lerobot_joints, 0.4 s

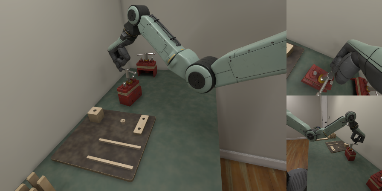R joints 28 51 75 9 -91 -12, 765 -312 996, -1 1 -100, 97 -22 -1, 0, tips 27 53 96, 23 56 148, 8 52 90, -13 48 80. Torso joints 567. Base. Camera 398 342 1302, 31 -78 -54, -94 -32 -9
{"j1.pos": 28.5, "j2.pos": 51.3, "j3.pos": 74.7, "j4.pos": 9.3, "j5.pos": -90.6, "j6.pos": -12.4, "grip.pos": 0, "thumb_x.pos": 27.3, "thumb_y.pos": 52.7, "thumb_z.pos": 96.4, "index_x.pos": 23.4, "index_y.pos": 56.2, "index_z.pos": 148.5, "middle_x.pos": 7.9, "middle_y.pos": 52.4, "middle_z.pos": 89.6, "ring_x.pos": -13.4, "ring_y.pos": 48.5, "ring_z.pos": 80.1, "t1.pos": 567.2, "forward.pos": 0.0, "left.pos": 0.0, "turn_left.pos": 0.0}

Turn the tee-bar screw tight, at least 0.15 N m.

{"j1.pos": 31.9, "j2.pos": 50.5, "j3.pos": 76.0, "j4.pos": 11.3, "j5.pos": -91.1, "j6.pos": -14.9, "grip.pos": 0, "thumb_x.pos": 27.7, "thumb_y.pos": 52.8, "thumb_z.pos": 96.8, "index_x.pos": 22.5, "index_y.pos": 58.1, "index_z.pos": 149.4, "middle_x.pos": 7.8, "middle_y.pos": 52.2, "middle_z.pos": 89.6, "ring_x.pos": -13.5, "ring_y.pos": 48.5, "ring_z.pos": 80.0, "t1.pos": 567.2, "forward.pos": -0.1, "left.pos": 0.0, "turn_left.pos": 0.0}
